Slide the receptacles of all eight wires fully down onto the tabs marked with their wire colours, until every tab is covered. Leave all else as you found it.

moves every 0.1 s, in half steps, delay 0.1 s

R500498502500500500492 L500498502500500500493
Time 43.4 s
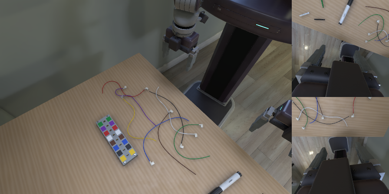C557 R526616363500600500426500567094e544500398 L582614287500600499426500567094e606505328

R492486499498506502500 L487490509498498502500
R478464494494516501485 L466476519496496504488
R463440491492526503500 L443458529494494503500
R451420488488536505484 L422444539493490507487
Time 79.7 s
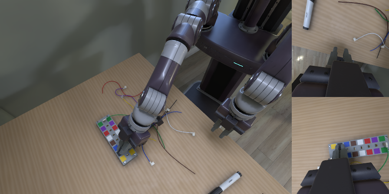C557 R475648292455583466440500580011e532587372 L556638302477597492430489571022e606540347

R502496504 L443456481508498549497
R502480502498500502500 L436448476509500555500
R503462506500498504500 L430442476511502557500
R515458531512484503500 L434444476511506555500
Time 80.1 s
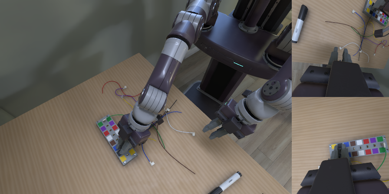C557 R476643293454582466438498579011e532583373 L542627298443582499441459569019e610540345

R529464559524466504503 L442450479512508549500
R536484590540444504500 L455460484509506537500
R540500612552426503504 L469472489506506527500
R541506622554416501500 L482484496
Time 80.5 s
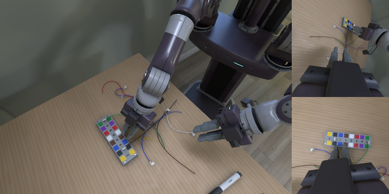C557 R484641312465590474411477540015e534564382 L533620294425566507456443569019e610545339

R541506622551414496500 L494494499501500506500
R542506620547414492500
R542508620543414490503 L502498502
R542508620537414487500
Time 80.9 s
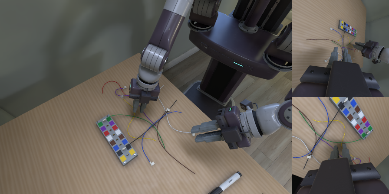C557 R492642337481597486406478472018e535551393 L533620294425565507457442569019e609545338

R540510618534416483500
R535514603526426482500
R531518585520438484500
R523518562513454487500
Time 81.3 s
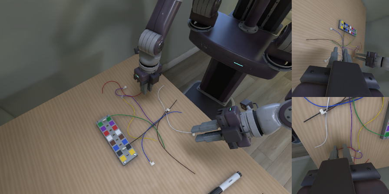C557 R499646357496600497431495427018e535545401 L533620294425565507456442569019e610545338

R516514544509470489500
R508508525505486494500
R503502508502496498500
R502500502
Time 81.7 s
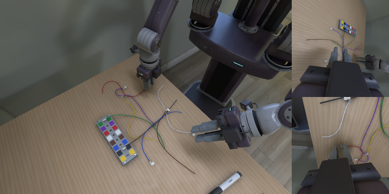C557 R501647361500600500439499421018e534545402 L533620294425565507456442569019e609545338

hold
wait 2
R500506500500502500500
R498514500500504500500
R498520500500508500500
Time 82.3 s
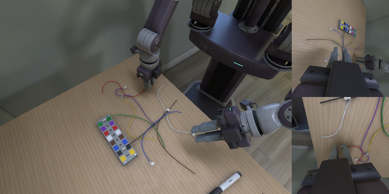C557 R500649360500600500437500422018e533546401 L533620294425565507456442569019e609545338

R500524500500508500500
R502522500
R504516498500502500500
R504510498
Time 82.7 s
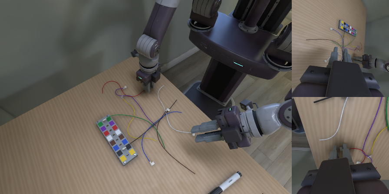C557 R500653360500600500435500424018e532549399 L533620294425565507456442569019e609545338

R502506500
hold
hold
hold
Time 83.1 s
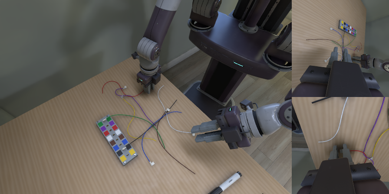C557 R501655360500600500434500425018e532549399 L533620294425565507456442569019e609545338

R504502500
R504504498
R504504498
R502500500
hold
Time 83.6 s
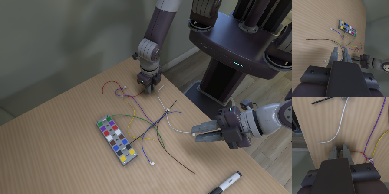C557 R501656359500600500434500425018e532550398 L533620294425565507456442569019e609545338

hold
R502500500
R502504500
hold
R502502500500500500503
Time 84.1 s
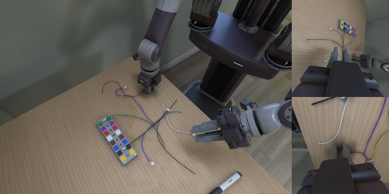C557 R501656359500600500434500425018e532550398 L533620294425565507456442569019e609545338

hold
hold
hold
hold
R500502500500500500487
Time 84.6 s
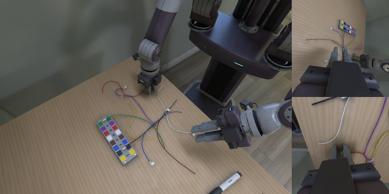C557 R501656359500600500434500425021e532550398 L533620294425565507456442569019e609546338

hold
R502502502
hold
hold
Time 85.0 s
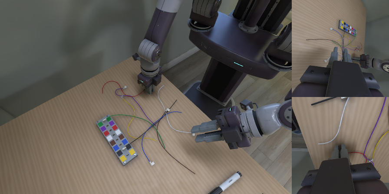C557 R501656359500600500434500425009e532550398 L533620294425565507456442569019e609546338

hold
R502476500498506500500 L490496521500506500500
R502454496496516500500 L478494542500512500500
R505454486488546497500 L466490563500516500500
R510470475482578494500 L459490575500520500500
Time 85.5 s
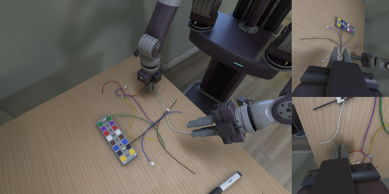C557 R502649357500600496423497436009e534546401 L529619302425565513461442572019e608545341

R513480469479596488500 L456496568500518502500
R513482467475600484500 L459506555500514502500
R513482465476602478500 L467512533
R513480465476602472500 L477514516500504500500
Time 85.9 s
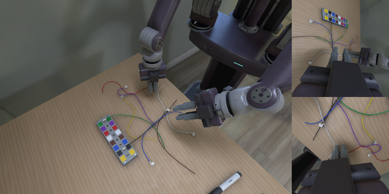C557 R504645350502598478400503505009e536543403 L520620313427565520469442575019e603546344

R515482465477600466500 L487510507
R515482465479598460500
R513480465480596454500
R513480465480594450500
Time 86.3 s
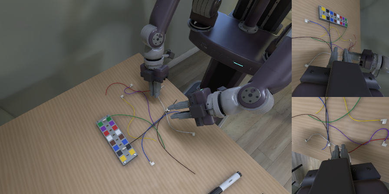C557 R507642342506592460434533567009e536542405 L518622314427565521470442576019e601547343

R513480465483592444500
R515480465485588438500
R515482465488584435500
R513482465490582431500
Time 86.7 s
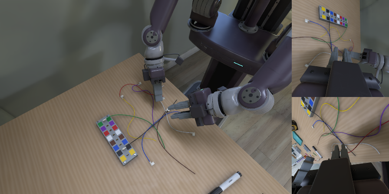C557 R510638335513582445507555583009e535543405 L518622314427565521470442576019e601547343

R513480465493578425500
R513480463495574421500
R513480463499570418500
R513480465501566418500
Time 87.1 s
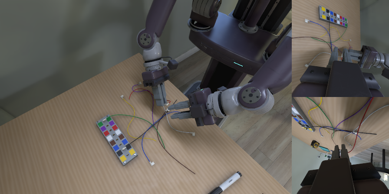C557 R513634327523570433575531558009e532545403 L518622314427565521470442576019e601547343

R513482471503556426500
R512486477503542438500
R508488483502528454500
R505492488503520468500
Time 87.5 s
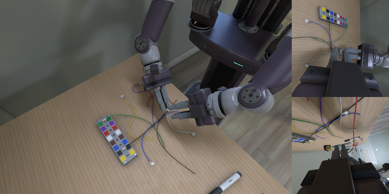C557 R514631321530559425595486527009e530548401 L518622314427565521470442576019e601547343

R505496494502510482500
hold
hold
hold
L496502504
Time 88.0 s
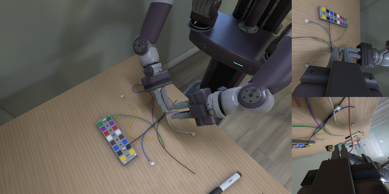C557 R515631320531558425595481525009e529548401 L518622314427565521470442576019e601547343

L488506505502498500500
L484508505
L483510507
L485510507
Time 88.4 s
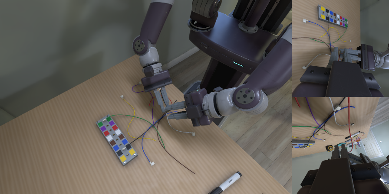C557 R515631320531558425595481525009e529548401 L514624315427565521469441575019e599549343

L490510505
L494506503
L496502502
hold
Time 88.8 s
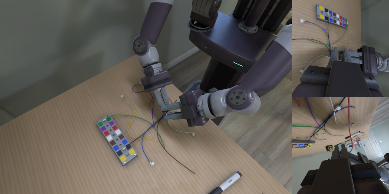C557 R515631321531558425595481525009e529548401 L513625315427565521469441575019e597550343

hold
L502498502500500500481
hold
hold
